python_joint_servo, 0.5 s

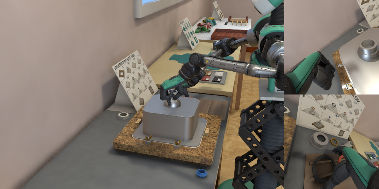R joints 68 29 -93 101 29 -93 113, 470 -77 816, 0 0 -100, 82 -57 0, 96, tips 15 -19 120, 21 111 121, 4 112 122, -12 113 118, -28 110 98. L joints 105 103 -102 124 69 -57 32, 421 415 1003, 1 0 -100, -100 -9 -1, 0, tips 22 -44 81, 17 -48 125, 6 -43 75, -10 -40 66, -22 -38 60. Torso joints 289. Base. Camera 144 1618 1513, 29 -89 -36, -95 -31 0
right.servo_j([1.179, 0.498, -1.630, 1.769, 0.507, -1.632, 1.978])
right.gripper.move(0.096)
right.move_thumb(0.015, -0.019, 0.120)
right.move_index(0.021, 0.111, 0.121)
right.move_middle(0.004, 0.112, 0.122)
right.move_ring(-0.012, 0.113, 0.118)
right.move_little(-0.028, 0.110, 0.098)
left.servo_j([1.836, 1.796, -1.773, 2.163, 1.201, -0.999, 0.555])
left.gripper.move(0.000)
left.move_thumb(0.022, -0.044, 0.081)
left.move_index(0.017, -0.048, 0.125)
left.move_middle(0.006, -0.043, 0.075)
left.move_ring(-0.010, -0.040, 0.066)
left.move_little(-0.022, -0.038, 0.060)
torso.move(0.289)
base.move(0.000, 0.000, 0.000)

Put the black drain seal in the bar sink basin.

right.servo_j([1.126, 0.459, -1.662, 1.691, 0.442, -1.587, 2.001])
right.move_thumb(0.016, -0.019, 0.120)
right.move_ring(-0.013, 0.113, 0.118)
left.move_thumb(0.021, -0.044, 0.081)
left.move_middle(0.006, -0.043, 0.074)
left.move_little(-0.023, -0.038, 0.060)
